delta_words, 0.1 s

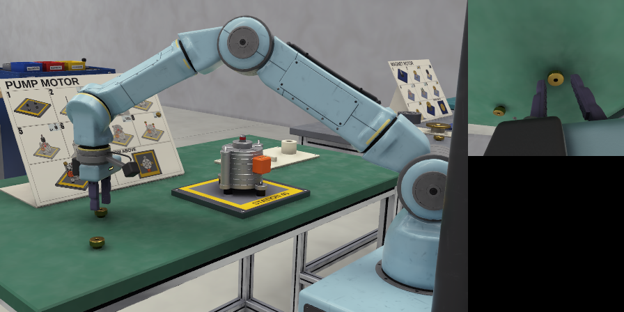R -273 349 1048, 0 100 0, 26 0 97, 36. Camera 382, 1 23 97, 100 -2 0

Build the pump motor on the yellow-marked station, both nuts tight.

R right 2 down 15 away 1 close 5
